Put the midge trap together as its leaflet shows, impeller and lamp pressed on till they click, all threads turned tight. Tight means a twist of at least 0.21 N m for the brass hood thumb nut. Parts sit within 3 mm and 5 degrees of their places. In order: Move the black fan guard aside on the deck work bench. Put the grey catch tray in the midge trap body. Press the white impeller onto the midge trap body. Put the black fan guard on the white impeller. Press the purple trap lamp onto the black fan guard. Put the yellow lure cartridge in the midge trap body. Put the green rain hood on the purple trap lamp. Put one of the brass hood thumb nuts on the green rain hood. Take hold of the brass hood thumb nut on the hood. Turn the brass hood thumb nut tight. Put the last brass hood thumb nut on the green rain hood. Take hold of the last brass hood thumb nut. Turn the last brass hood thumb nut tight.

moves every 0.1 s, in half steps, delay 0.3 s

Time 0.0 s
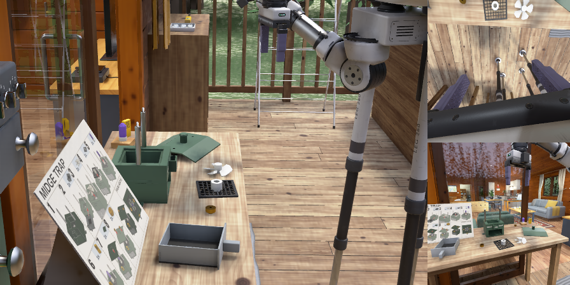C519 R540580648500600500473501596110e548554732

hold
B503497500
B511490500
B522480500
B531472499
B537467499
B538467500
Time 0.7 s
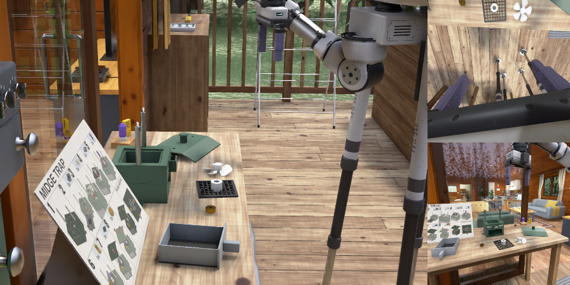C519 R535580650500600500473500596110e543554734

B534470500
B527475500
B518483500
B508493500
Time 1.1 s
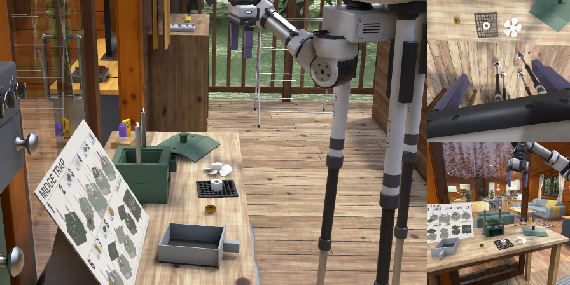C519 R513581661501600500473501596110e524554744

hold
hold
hold
hold
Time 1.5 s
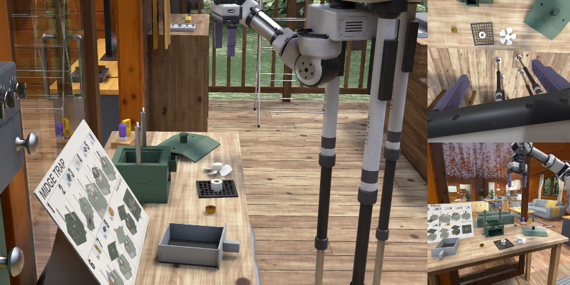C519 R509580663501600500473501596110e518554747

hold
hold
R499530488500490500460
R493564475500478500460
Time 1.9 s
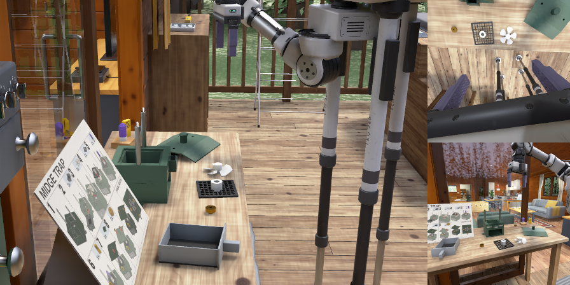C519 R510580663500600500473500596110e518554747

R490586465500472500460
R492594463500468500500e463544479
R492596463501466502460
R492596463499468502474
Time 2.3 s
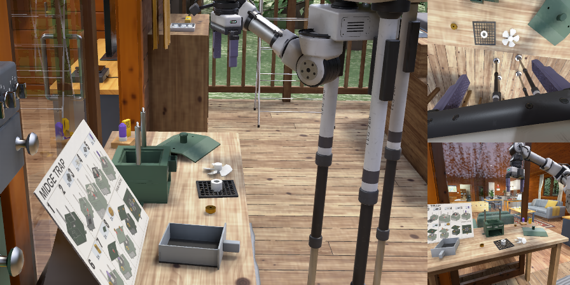C519 R509592658501600500461500592096e512560744

R492598463498470501500
R493598467500472500500
R492596471500476500500
R493592477498480501500
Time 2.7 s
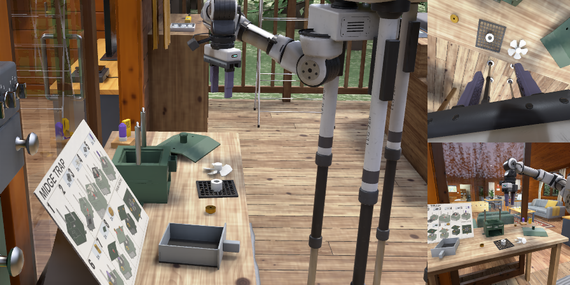C519 R507614650500600500439500580055e504571739

R495588481498484501500
R496584485501486502500
R497584488501490502500
R497584490498492501500
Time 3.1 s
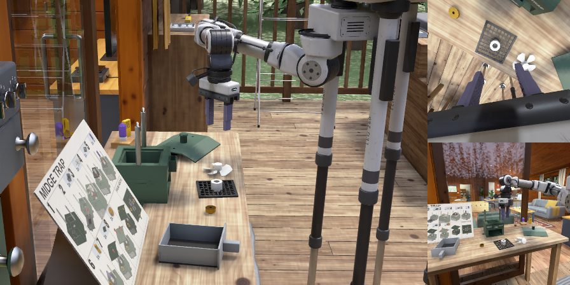C519 R505637644500600500427500568055e499583735

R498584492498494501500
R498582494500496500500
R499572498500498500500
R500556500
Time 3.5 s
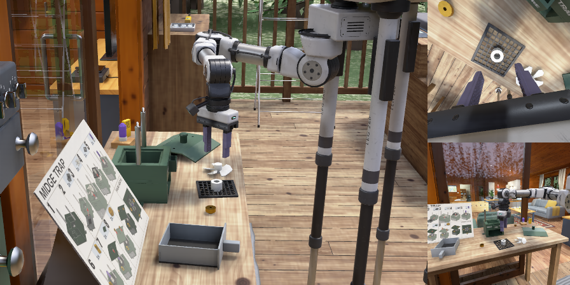C519 R505655642500600500423500563055e497592733

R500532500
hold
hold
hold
